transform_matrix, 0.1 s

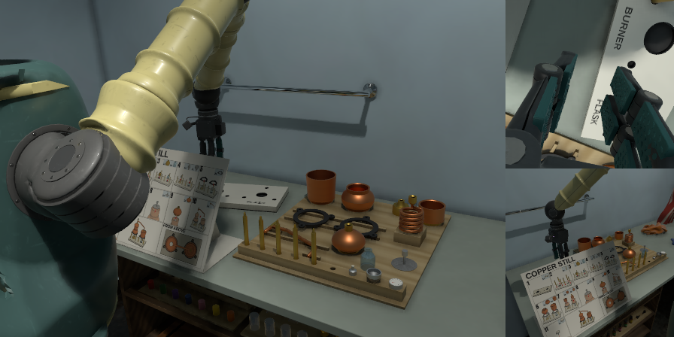R 723 151 935, 0 0 -100, 96 27 0, 36. Camera -267 -781 1397, 74 58 -34, 60 -80 -6
matrix: -0.265 0.964 0.000 0.723 0.964 0.265 0.002 0.151 0.002 0.000 -1.000 0.935; gripper: 0.036

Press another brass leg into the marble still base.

matrix: -0.249 0.968 -0.008 0.707 0.968 0.249 0.000 0.100 0.002 -0.007 -1.000 0.941
